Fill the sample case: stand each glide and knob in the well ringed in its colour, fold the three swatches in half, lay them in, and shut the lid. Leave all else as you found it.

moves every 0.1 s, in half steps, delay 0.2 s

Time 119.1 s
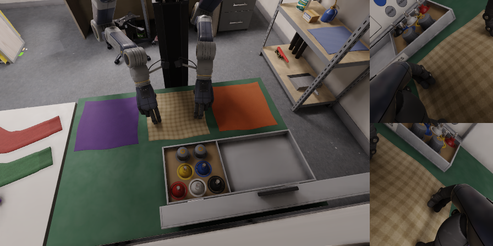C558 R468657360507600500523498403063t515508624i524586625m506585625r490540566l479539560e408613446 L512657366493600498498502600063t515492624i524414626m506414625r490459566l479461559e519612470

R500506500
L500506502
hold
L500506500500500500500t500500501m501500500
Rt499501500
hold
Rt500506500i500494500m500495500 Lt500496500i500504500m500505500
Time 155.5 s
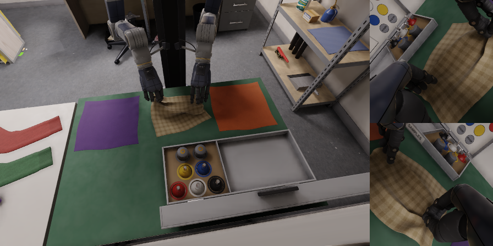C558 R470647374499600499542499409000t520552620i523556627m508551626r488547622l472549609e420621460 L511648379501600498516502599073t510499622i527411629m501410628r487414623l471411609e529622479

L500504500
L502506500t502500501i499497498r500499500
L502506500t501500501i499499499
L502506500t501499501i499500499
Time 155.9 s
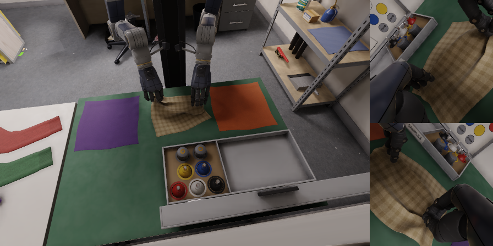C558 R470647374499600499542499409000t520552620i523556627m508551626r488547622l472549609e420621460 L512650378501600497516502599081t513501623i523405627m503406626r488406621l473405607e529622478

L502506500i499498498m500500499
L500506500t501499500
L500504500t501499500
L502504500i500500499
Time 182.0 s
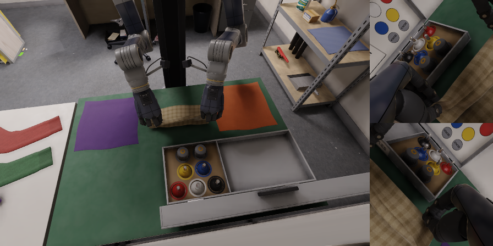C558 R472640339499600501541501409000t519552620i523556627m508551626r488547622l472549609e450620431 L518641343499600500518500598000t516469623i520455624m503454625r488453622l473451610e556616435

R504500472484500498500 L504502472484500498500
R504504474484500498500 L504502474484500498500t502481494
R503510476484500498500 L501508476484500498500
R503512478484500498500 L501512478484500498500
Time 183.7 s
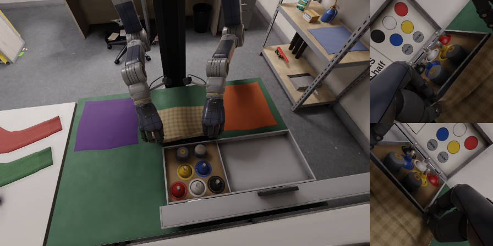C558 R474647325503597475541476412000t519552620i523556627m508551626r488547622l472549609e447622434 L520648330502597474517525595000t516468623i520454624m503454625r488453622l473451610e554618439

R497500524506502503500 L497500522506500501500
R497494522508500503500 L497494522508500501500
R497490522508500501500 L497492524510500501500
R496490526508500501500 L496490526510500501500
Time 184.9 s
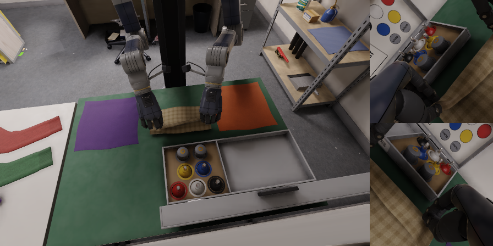C558 R472646341499600496541496409000t519552620i523556627m508551626r488547622l472549609e445622437 L518647345500600495517505598000t516468623i520454624m503454625r488453622l473451610e554619442

R497500520518500503500 L499500520520500503500
R497500520518500503500 L497500520520500503500
R497500520520500503500 L497500520520500503500
R497502522520500503500 L497502520518500503500
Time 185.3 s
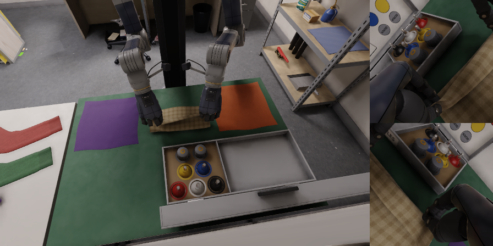C558 R472646345498600510541510409000t519552620i523556627m508551626r488547622l472549609e448621434 L517647350498600510518491598000t516468623i520454624m503454625r488453622l473451610e555618438

R497502520518500503500 L497502518518500503500
R497504518516500502500 L497504518518500503500
R498502514514500500500 L498502516514500502500
R499502510512500500500e514494490 L498502512510500501500
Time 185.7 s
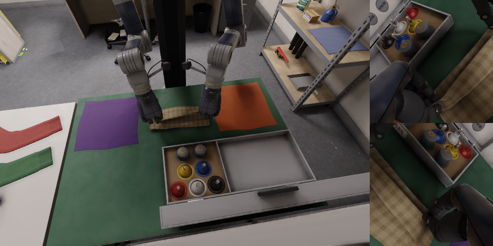C558 R471647350496597523541523412000t519552620i523556627m508551626r488547622l472549609e450620430 L517648354496597523518478596000t516468623i520454624m503454625r488453622l473451610e555616434

R499502508508500501500e513494492 L499502508508500499500
R499500506
hold
hold
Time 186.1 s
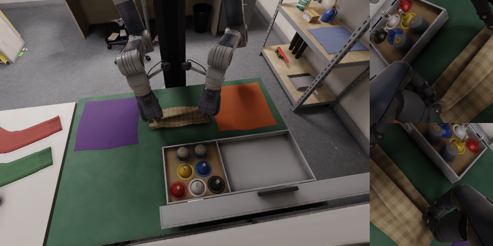C558 R471648351495596529541528413000t519552620i523556627m508551626r488547622l472549609e452619429 L517648356496596529518472594000t516468623i520454624m503454625r488453622l473451610e556615433

L500498502
R500496502 L500494502
R500488500498500500500 L500486500496500501500
R500476498494500499500 L500476498492500501500
R499464496490500499500 L500466498490500499500
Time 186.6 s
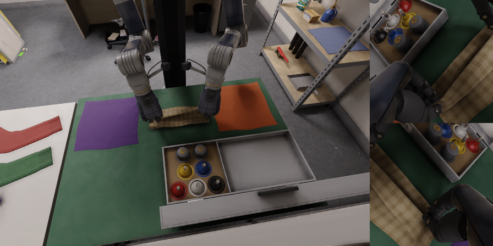C558 R471647351495596529541528413000t519552620i523556627m508551626r488547622l472549609e452620429 L517648356496596529518472594000t516468623i520454624m503454625r488453622l473451610e556615433

R499460496490500499500 L501460496490500499500
R499458494490500499500 L501458492490500499500
R499458492488500498500 L501458492490500499500
R501460490488500498500 L501458492488500498500
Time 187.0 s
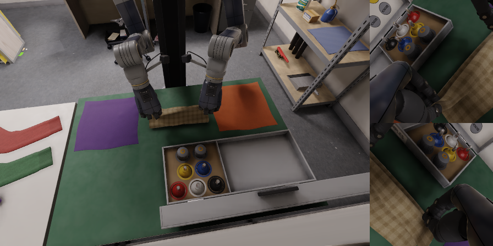C558 R471640350496597522541522411000t519552620i523556627m508551626r488547622l472549609e452619429 L517640354496598521518479596000t516468623i520454624m503454625r488453622l473451610e556615433

R501460490490500499500 L501460490488500498500
R499460490490500499500 L501460490490500499500e512490486
R499462490492500499500 L502460488492500499500
R502460488492500499500 L502460488492500499500
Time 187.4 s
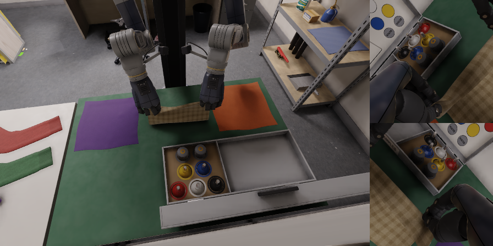C558 R471631347497599514541514410000t519552620i523556627m508551626r488547622l472549609e453618427 L517632352498599513517487598000t516468623i520454624m503454625r488453622l473451610e557614431

R502460486492500499500 L500460486492500501500
R502462484494500499500 L502462486494500501500
R502462484494500499500 L502462484494500499500
R501462482494500499500 L503462482492500499500
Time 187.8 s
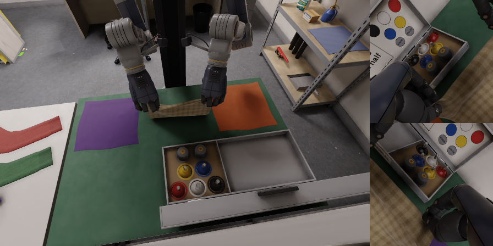C558 R472623344498600508541508409000t519552620i523556627m508551626r488547622l472549609e455617423 L518623348498600507517493598000t516468623i520454624m503454625r488453622l473451610e558612427

R501462480492500499500 L503462480492500499500
R503464480492500499500 L503462480492500499500
R503464480492500499500 L503464480494500499500
R501466478494500499500 L503466478494500499500
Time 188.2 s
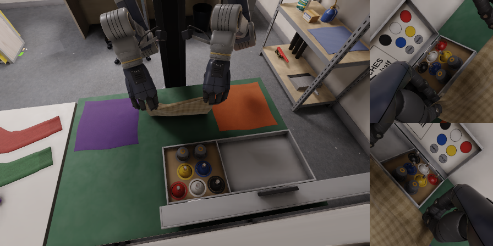C558 R472615339499600503541503409000t519552620i523556627m508551626r488547622l472549609e458614418 L518615343499600502517498599000t516468623i520454624m503454625r488453622l473451610e559608422

R501470478494500499500 L503470478494500499500
R503474480 L503474480
R503480482 L503478482
R500484486 L502484486
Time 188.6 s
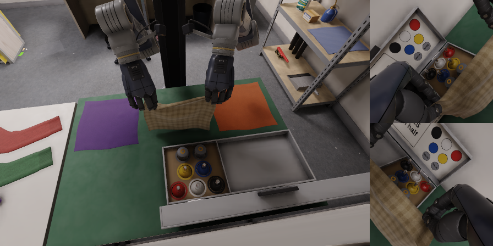C558 R473608334500600499541499409000t519552620i523556627m508551626r488547622l472549609e460610413 L519608338499600498517502599000t516468623i520454624m503454625r488453622l473451610e560604417

R499490492 L501490492
R500494498
hold
hold
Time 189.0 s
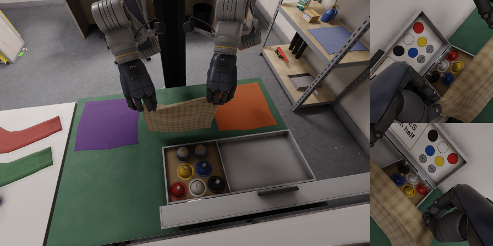C558 R473605331500600499541499409000t519552620i523556627m508551626r488547622l472549609e461607409 L520606335499600498517502599000t516468623i520454624m503454625r488453622l473451610e560601414

hold
R497508504502500502500 L497508504
R497516508e503504508 L495516507502500500500
R494524513504500501500 L492524513506500499500
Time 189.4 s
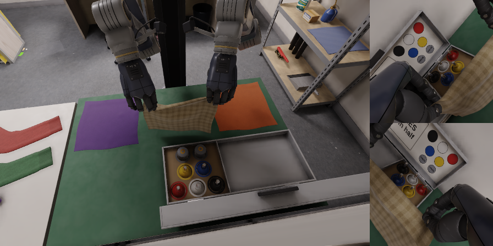C558 R473606331499600499541500409000t519552620i523556627m508551626r488547622l472549609e461607409 L519606335499600498517502599000t516468623i520454624m503454625r488453622l473451610e560602414

R493528517506500501500 L492528515506500499500
R493530519506500501500 L492530517506500501500
R493528519506500501500 L493530519506500501500
R495528521506500501500 L495528521506500501500e502510514
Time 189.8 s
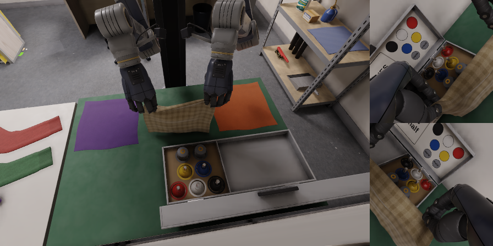C558 R472612334498600503541504409000t519552620i523556627m508551626r488547622l472549609e460610412 L518612338499600503517498599000t516468623i520454624m503454625r488453622l473451610e559604416

R495528523506500501500 L495528523506500501500
R494526525506500501500 L495526523506500501500
R494526525506500501500 L495526523506500501500
R494526525506500501500 L494526525506500501500
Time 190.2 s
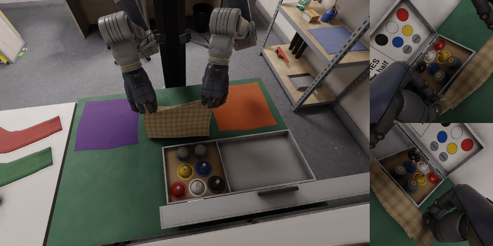C558 R471617338498600507541507409000t519552620i523556627m508551626r488547622l472549609e459612416 L517618342498600507517494598000t516468623i520454624m503454625r488453622l473451610e559606419

R494526527506500501500 L494526527506500501500
R494526527506500501500 L494526529506500501500
R494524527506500501500 L496524530506500501500
R494524527506500501500 L496524528506500501500
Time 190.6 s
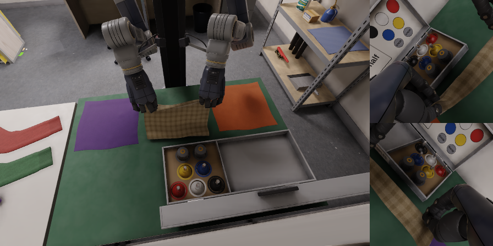C558 R470624344497599512541512410000t519552620i523556627m508551626r488547622l472549609e456616422 L515625349498599512517489598000t516468623i520454624m503454625r488453622l473451610e558611425

R494524529506500501500 L496524528
R494524529506500501500 L496524530504500499500
R496524530506500501500 L494524529506500499500
R496524528506500501500 L494524529506500501500
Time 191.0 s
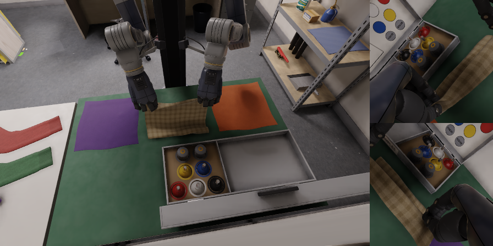C558 R469629350497599516541516410000t519552620i523556627m508551626r488547622l472549609e453618426 L515630354497599514517486598000t516468623i520454624m503454625r488453622l473451610e557613429

R496524528506500501500 L496522528506500501500
R496522530506500501500 L496522528508500501500
R496522530506500501500 L496522530508500501500
R494524529506500501500 L496524530506500501500
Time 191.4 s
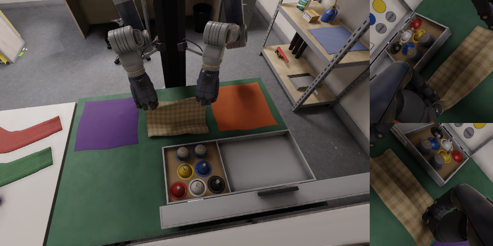C558 R468635357496598521541521411000t519552620i523556627m508551626r488547622l472549609e449621432 L514635361497598520517481597000t516468623i520454624m503454625r488453622l473451610e555617435

R494524529508500501500 L496524530506500501500
R496522530508500501500 L496522530506500501500
R496522530506500501500 L498522530508500501500
R496522530506500501500 L495522532508500501500
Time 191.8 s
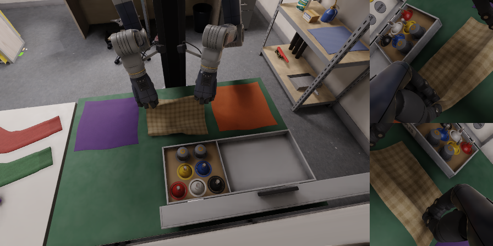C558 R467639362495597525541525412000t519552620i523556627m508551626r488547622l472549609e446622436 L513640366496597524517477596000t516468623i520454624m503454625r488453622l473451610e553618439

R495520532508500501500 L495520532506500501500
R495518532508500499500 L495518532506500501500
R495516534506500499500 L495516532508500501500
R495516534506500501500 L495514534
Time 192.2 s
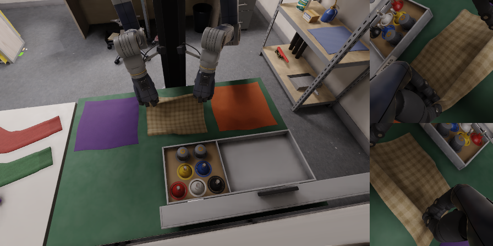C558 R466644369494595530541530414000t519552620i523556627m508550626r488547622l472549609e443623441 L512645373495596529517472594000t516468623i520454624m503454625r488453622l473451610e551621445

R495514534506500501500 L495512534504500501500
R495510532 L495510532506502499500
R496506528504500501500 L496508528
R497504520 L497506520502500500500
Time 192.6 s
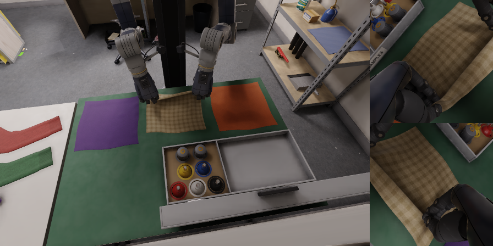C558 R465647376494594534541533415000t519552620i523556627m508550626r488547622l472549609e438624446 L511648380495594533518468593000t516468623i520454624m503454625r488453622l473451610e548622452

R498504514502500500500 L500504514
R499502508 L501502508502500500500
R499500504 L499500504
L500498502
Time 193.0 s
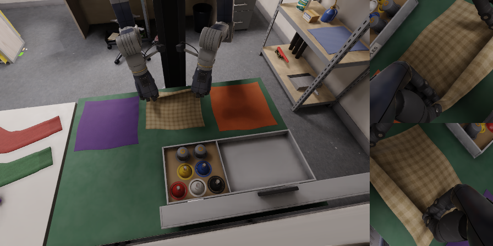C558 R465649380494593536541535416000t519552620i523556627m508550626r488547622l472549609e435624449 L510649384495593535518466592000t516468623i520454624m503454625r488453622l473451610e546623456

hold
hold
R499500506 L499500504
R499502510498502500500 L499502508498500500500
R500504516 L498504514496502499500
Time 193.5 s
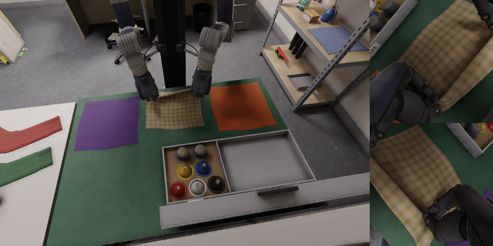C558 R465649380494593536541535416000t519552620i523556627m508550626r488547622l472549609e435624449 L510649384495593535518466592000t516468623i520454624m503454625r488453622l473451610e546623455

R499504520496502499500 L497504518496502499500
R499506522496502499500 L497506520496502501500
R497510520496502499500 L497508518494502499500
R497512520494502499500 L498508516494502499500
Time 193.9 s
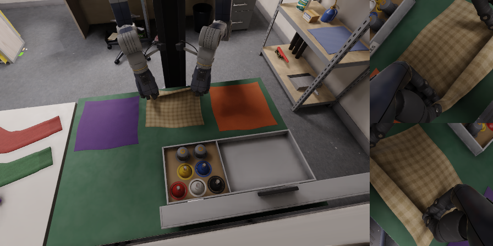C558 R464650383495594534539533414000t519552620i523556627m508550626r488547622l472549609e430623454 L510651387495594533519469593000t516468623i520454624m503454625r488453622l473451610e542624462

R499510520490502499500 L498510516492502499500
R499510518490502499500 L498512516490502499500
R500510516492502499500 L496510514492502499500
R500508512494502499500 L499508510494500499500
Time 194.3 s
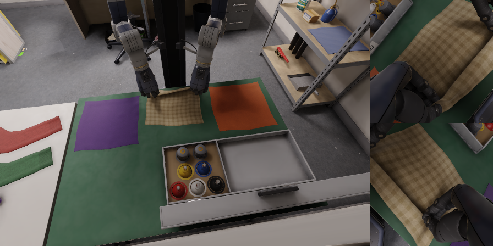C558 R464652387496596529539528412000t519552620i523556627m508550626r488547622l472549609e424622459 L510653390496596528520473594000t516468623i520454624m503454625r488453622l473451610e538624468

R499506508496500499500 L499506506494500499500
R499502506 L499504504e482496516
R499500504498500500500 L499500504
hold
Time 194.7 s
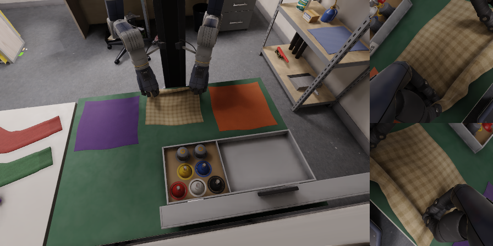C558 R464654389496597525538525411000t519552620i523556627m508550626r488547622l472549609e418620463 L509655391497597524520477595000t516468623i520454624m503455625r488453622l473451610e532622476

hold
hold
Rt501525484i496473487m497490493r499502500l500501500 Lt501483494i500509496m501503497r500498500l499499500
Rt498507496i497488495m497501498r499509501l499507501 Lt501492497i501498500m500493499r499492500l499495500
Rt497482504i499506499m498513500r499516501l499517501 Lt500504501i501483502m500485501r499483500l498480501
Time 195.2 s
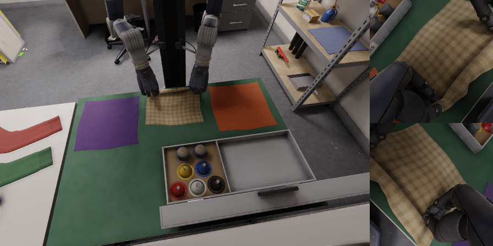C558 R464654389497597524538524411000t518552620i523556627m506550625r488547622l472549609e418620463 L509654391497597524520477595000t516468623i520454624m504454625r488453622l473451609e531622476

Rt498471506i500514500m500519501r500517500l500520500 Lt499509501i501478501m501483500r500481500l500479500
Rt498467506i500514500m500520501r501511499l501513499 Lt499511502i500480500m501485500l501486499
Rt499481502i499509499r501509499l501507499 Li500490500m500489500r501492500l502494499
Rt500495500i499502499m500503500r500505500l501504499 Lt500502500i500497500
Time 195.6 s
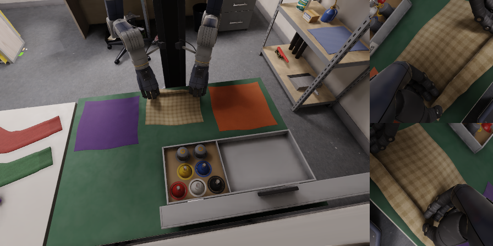C558 R464654389497597524538524411018t515532624i522565626m504565625r487564622l471567610e418620463 L509654391497597524520477595021t515473624i521436626m504438625r487435622l471431610e531622476

Rt500501499
Rt500502500 Ll500499500
Rm500499500
Rt500501500
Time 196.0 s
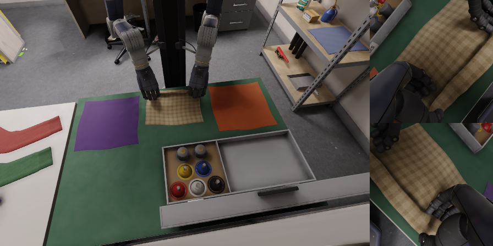C558 R464654389497597524538524411033t515523624i521570626m504571625r487570622l472573609e418620463 L509654391497597524520477595032t515476624i521430625m504430625r488430622l473428609e531622476

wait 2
R502490502t500497500i500503500m500503500r500504500l500503500 L500490502t500504500i500497500m500497500r500496500l500496500
R502480502t500488500i500512500m500512500r500512500l500511500 L500480502t500512500i500488500m500488500r500488500l500489500
R500472502t500480500i500519500m500519500r500518500l500519499 L502474502t500520500i500481500m500481500r500482500l500485500
R500470502t500475500i500524500m500523501r500523500l500521496 L502472502t500524500i500476500m500478500r500481501l500479496
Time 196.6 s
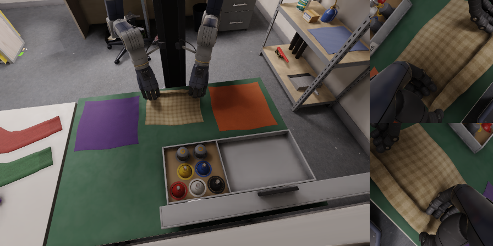C558 R464653389497597525538524411033t515523624i521571626m504571625r487571622l472574609e418620463 L509654391497597524520477595033t515477624i521429625m504429625r488429622l473426609e532622475

R502478500496500499500m500517500l500514496 L500478502496500499500m500483500r500483499
R500488498492502499500r500509499e486498502 L500486498492500499500
R501492494488502498500 L501490494488500498500
R500494488486502500500r500501500 L499492490486500498500
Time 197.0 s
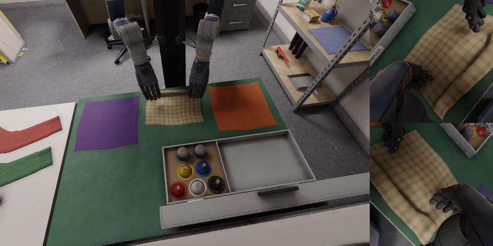C558 R464648388497597523538522410087t515496625i521598626m504597626r487597622l472599605e418621462 L509648391497598522520479596086t515504624i521402626m504403626r488404622l472402606e533623474

R503496480484502500500 L500494484484498498500
R504496474484504500500 L501494476484498498500l500499500
R502496470484504500500 L500496472486498498500
R501498466484502498500 L501496468486498498500
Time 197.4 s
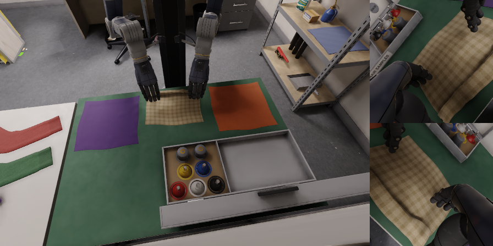C558 R464647385498599513537513408089t515495624i521598626m504599625r487599622l472599605e417620463 L509647388499599513520488597089t515505624i521401626m504401625r488401621l472402605e531622476

R501498466486502498500 L501498468486498498500
R503498468488502500500 L500498472488500498500
R501498476492502501500 L501498478492500499500
R500498484494500499500 L500500484494498499500
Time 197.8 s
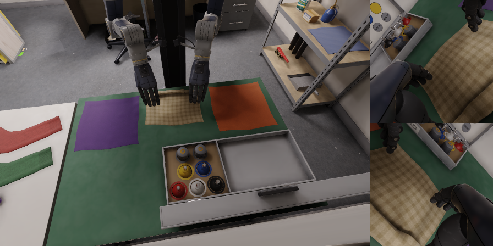C558 R465646376499600502534502406089t515495624i521598626m504599625r487599622l472599605e418621462 L509646380500600502518498598089t515505624i521401626m504401625r488401621l473403606e534623474

R501498492496500499500 L499498492
R500500498 L500498500498500500500
hold
hold
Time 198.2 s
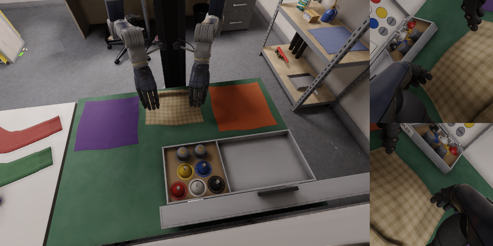C558 R465646373499600498534499406089t515495624i521598626m504599625r487599622l472599605e419621461 L509646376501600498517502598089t515505624i521401626m504401625r488401621l473403606e535623473

R498504500500502500500t500503500i500497500m500497500r500498500l500498501 L500504500500498500500t500497500i500503500m500503500r500502500l499500500
R497510495t500511502i500495501 L502510498500494500500t500494501i500502500m500501500
R495516491500504500500t500502500i500498500r500498500 L503516496500490500500t500498500i500502500m500502500
R495520489498506500500t500513501i500494501m500496500 L503522496500488500500t500492501i500503501m500502500
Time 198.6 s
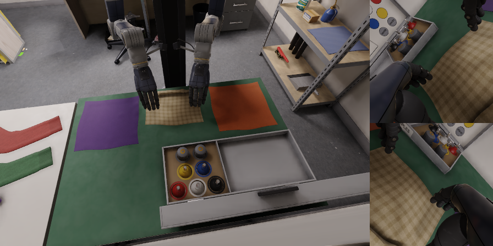C558 R465647372499600498533499406085t515497625i521596626m504597625r487598622l472598606e419621461 L510647376501600498516502599085t515503624i521403626m504403625r488402621l472404606e534623473

R493522491498506500500t500496499i500501499m501500500 L505522497498488500500t500501500i500499500m501500500
R493520491500504500500m500501500 L505522497498488500500i500500499m500501500
R493518491500504500500t500493499 L503518496500488498500t500504499i500499499
R497516492 L502516498500490498500
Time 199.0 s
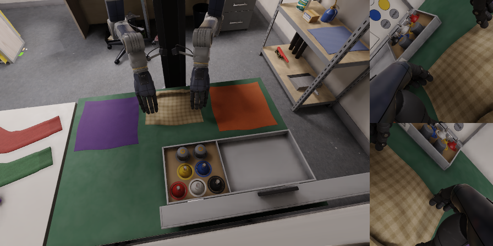C558 R464651370499600498530498405074t515505626i521592626m504594625r487597622l472597606e419621462 L510651375501600498509502600079t515498625i521405626m504404625r488403621l472404607e534623474

R497512493500502500500 L504512499500494500500
R499506496 L502508500500496500500
R498504500498502500500
L500500502
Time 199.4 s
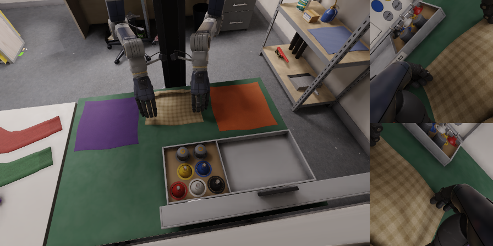C558 R463655368499600498528499404083t515498625i521595625m504596625r487597622l472597606e420621461 L511655374502600498502502600083t515502624i521404625m504404625r488403621l472404607e534623474

hold
hold
L500500500
R502502502 L500504500
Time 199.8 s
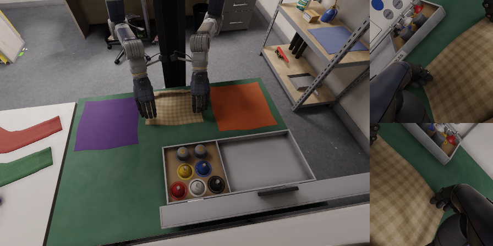C558 R462655368499600497527498404083t515498625i521595625m504596625r487597622l472597606e420621462 L511655374502600498501502600083t515502624i521404625m504404625r488403621l472404607e534623474

R502506502 L500506502
R500506502 L502506502
R500506502 L502508502
R500506502 L500508502
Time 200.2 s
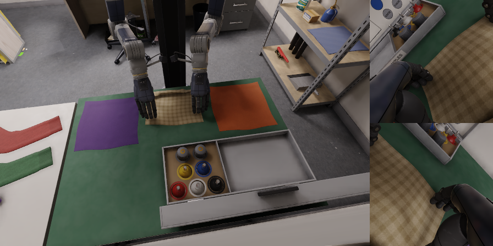C558 R463656368499600497527498404083t515498625i521595625m504596625r487597622l472597606e420621462 L511656374502600498501502600083t515502624i521404625m504404625r488403621l472404607e534623474

R500506502 L500506502
L500508502m500499500
hold
hold
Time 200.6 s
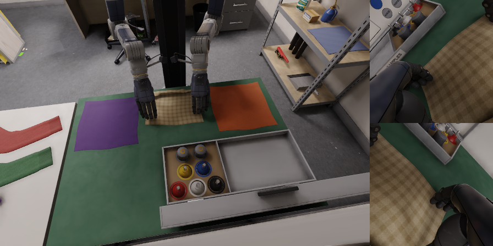C558 R463657368499600497527498404083t514498624i521595625m504596625r487597622l472597606e420621462 L511657374502600498501502600083t515502624i521404625m504405625r488403621l472404607e534623474

Lm501499500
R498506502500500500500 L500506502t500500501
hold
Rt501500500 L500506502
hold
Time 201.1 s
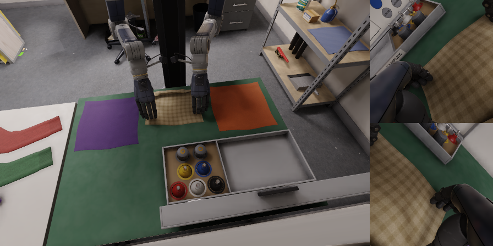C558 R463657368499600498527498404083t515498625i521595625m504596625r487597622l472597606e420621461 L511657374502600498501502600083t515502625i521404625m504404625r488403621l472404607e534623474

Lt500501500
Lm500499500
R499504504 L499506506i500502500m499500500r500503500l500501500
R499504510 L499506510t500494501i500505501m500502500r500507500l500504502
R498506516t501499500 L497506518t501487501i500508501m500505500
R497506524 L497506524t501486501i500508501m500505500
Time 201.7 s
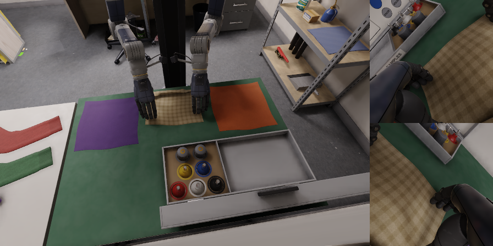C558 R463657368499600498527498404082t515499625i521595625m504596625r487597622l472597606e419621462 L511657375502600499501501600080t515500625i521406625m504404625r488406621l472407608e533623474

R496506528 L496508526t501506498i500495499m500498500r500495500l500495498
R496508528t502493499 L496508526t501513498i500492499
R496508528t502492499 L496508528t502518497
R496508530t503490498 L496506530t502518498
